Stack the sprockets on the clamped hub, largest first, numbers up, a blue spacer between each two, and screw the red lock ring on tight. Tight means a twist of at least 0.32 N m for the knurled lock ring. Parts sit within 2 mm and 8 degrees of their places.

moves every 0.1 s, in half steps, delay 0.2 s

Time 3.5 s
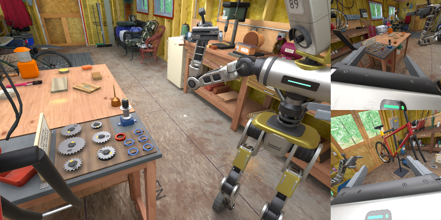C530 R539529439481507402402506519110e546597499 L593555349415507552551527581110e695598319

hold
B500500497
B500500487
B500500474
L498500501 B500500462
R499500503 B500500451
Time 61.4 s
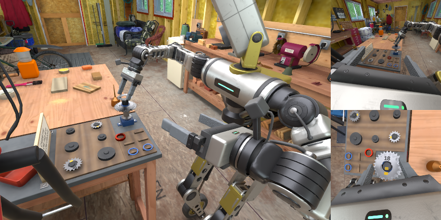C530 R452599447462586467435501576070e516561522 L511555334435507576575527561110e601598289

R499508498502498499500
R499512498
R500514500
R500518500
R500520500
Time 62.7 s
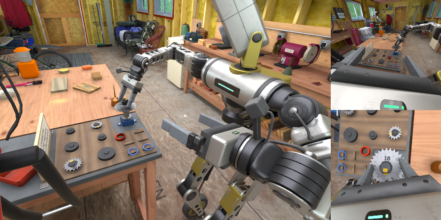C530 R451608447462586468435499576070e516561522 L511555334435507576575527561110e601598289

hold
hold
hold
R500492500
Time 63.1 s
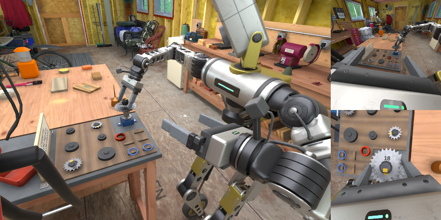C530 R451608447461586468435499576082e516561522 L511555334435507576575527561110e601598289

R500480500e499506498
R503464494e495506496
R510448485e487502493
R523452460501500497500
R543470426
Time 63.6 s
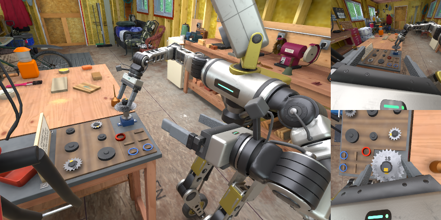C530 R452606447461586468435499576082e516562522 L511555334435507576575527561110e601598289

R559492401503500496500
R566512392
R562528390502500499469e400484423
R558542390501500497500
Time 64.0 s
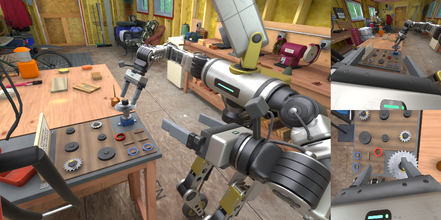C530 R460597432463587469435500576082e505560517 L511555334435507576575527561110e601598289

R556554395501500497500
R560572407501500497500
R554582424501500497500
R540586444e459542415
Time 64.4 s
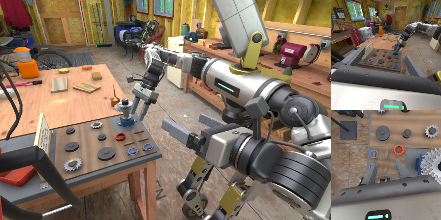C530 R473606409464588470435499576051e483559497 L511555334435507576575527561110e601598289

R524574466501500497500e479538445
R512554484e492526473
R504532495
hold
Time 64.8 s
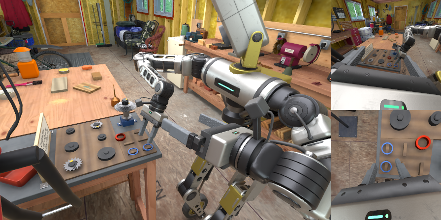C530 R481623397465589471435499576051e473567479 L511555334435507576575527561110e601598289

hold
hold
hold
hold
hold
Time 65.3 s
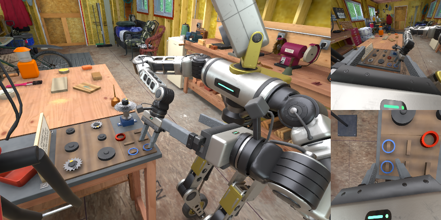C530 R482627396466589471435500576051e472569478 L511555334435507576575527561110e601598289

hold
R500508500500502500500
R500516500
R500522500
R500522500
R500516500
